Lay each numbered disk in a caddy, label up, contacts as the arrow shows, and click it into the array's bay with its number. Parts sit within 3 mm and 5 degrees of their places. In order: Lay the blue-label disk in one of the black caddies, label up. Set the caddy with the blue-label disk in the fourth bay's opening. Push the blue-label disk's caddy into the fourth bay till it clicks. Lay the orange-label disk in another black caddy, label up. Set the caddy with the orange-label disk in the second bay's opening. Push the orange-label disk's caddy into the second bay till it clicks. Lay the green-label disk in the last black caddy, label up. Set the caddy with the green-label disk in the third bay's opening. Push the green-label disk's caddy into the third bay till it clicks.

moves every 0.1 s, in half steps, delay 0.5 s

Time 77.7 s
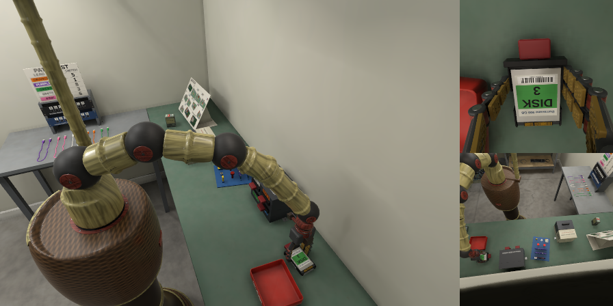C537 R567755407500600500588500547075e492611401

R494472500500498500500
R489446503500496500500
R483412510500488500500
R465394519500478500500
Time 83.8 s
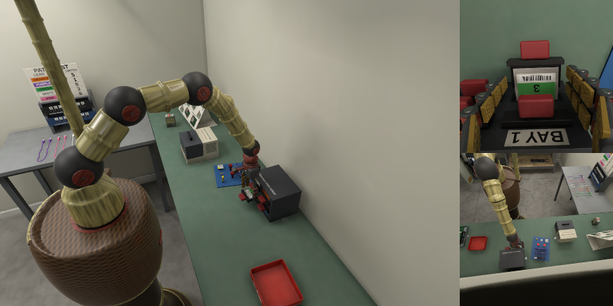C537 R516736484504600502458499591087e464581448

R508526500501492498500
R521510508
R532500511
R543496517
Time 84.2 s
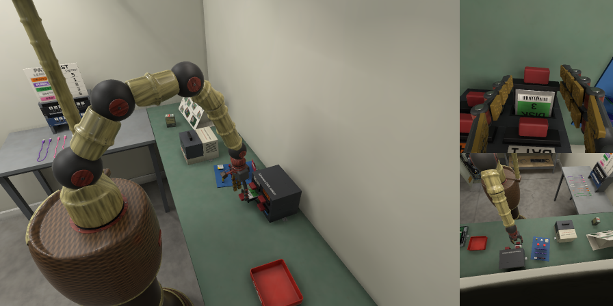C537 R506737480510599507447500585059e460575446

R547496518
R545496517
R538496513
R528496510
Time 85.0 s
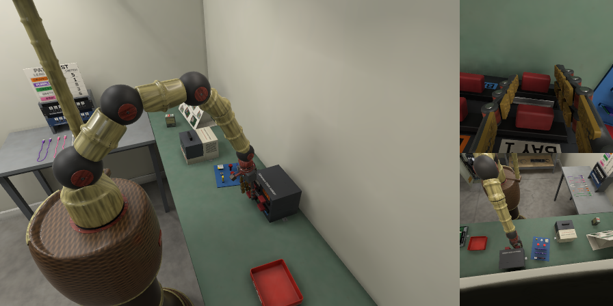C537 R520741485510599507445500583055e465584447

R533496514
R530496513505502491500
R511496505509502484500
R493496496513502477500
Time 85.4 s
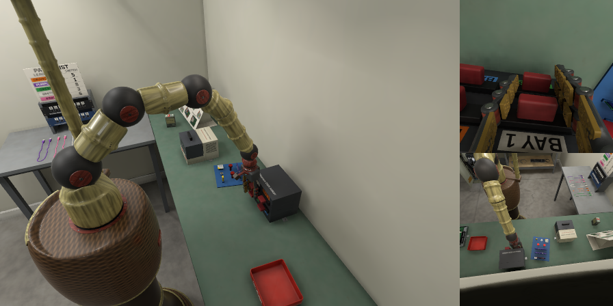C537 R522741486508600506444499583055e467587448

R484496491516500473500
R479494488517500476490
R480492490511500484482
hold
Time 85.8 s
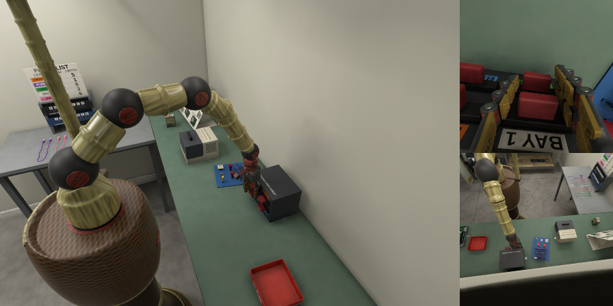C537 R522741486510599507444500583055e467587447

hold
hold
hold
hold
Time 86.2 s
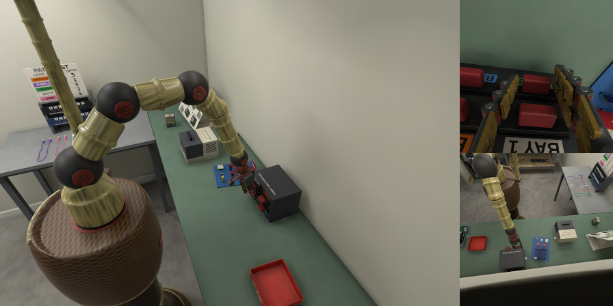C537 R520741484525595517445500583055e463581445

hold
hold
hold
hold
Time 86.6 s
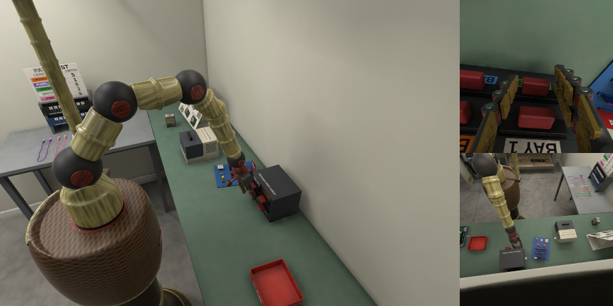C537 R519741485526595517444500583054e462581445

R496496499500500500492
hold
R492496498
R491496495500502500512
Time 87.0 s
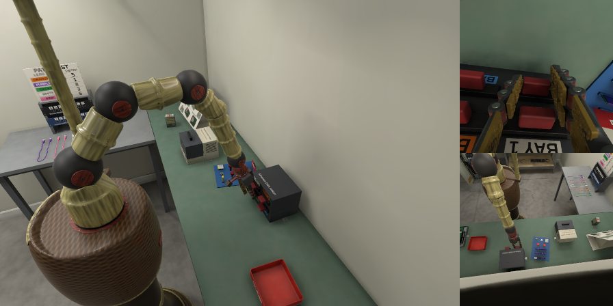C537 R519741484526595517444500583043e462581445

hold
R491496495500500500500
hold
hold
hold
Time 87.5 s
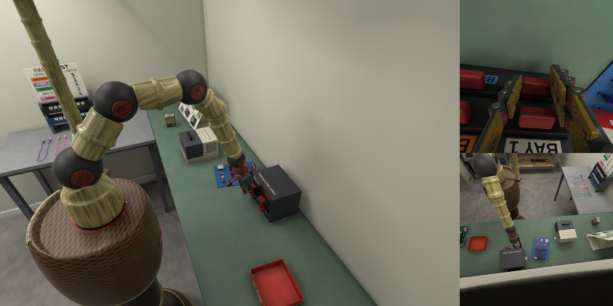C537 R519741484526595517444500583042e462581445

hold
hold
hold
hold
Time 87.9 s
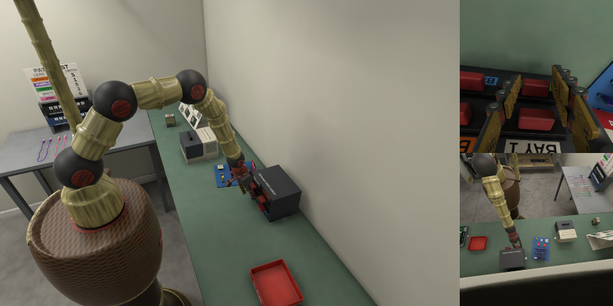C537 R518741484526595518444500583054e462581445

hold
hold
R497496497
hold
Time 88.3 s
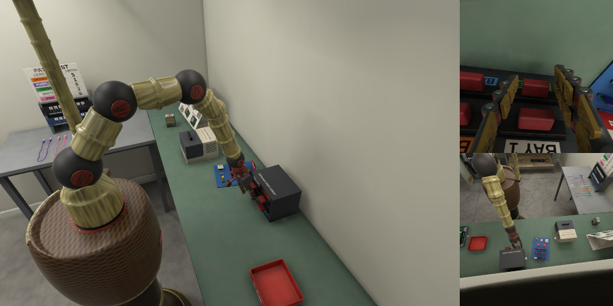C537 R518741484526595517445500583054e462581445

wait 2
R500478500493500510500
R502456501486500521500
R507430504484500527500
R505418504482500528533
R505418504485500525500
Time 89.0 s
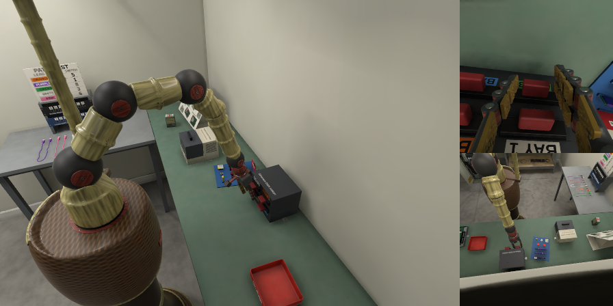C537 R518741484526595517445500583054e462581445

R502428501488500519500
R501430498493502510500
R500420500497506503500
R491408495500514500500
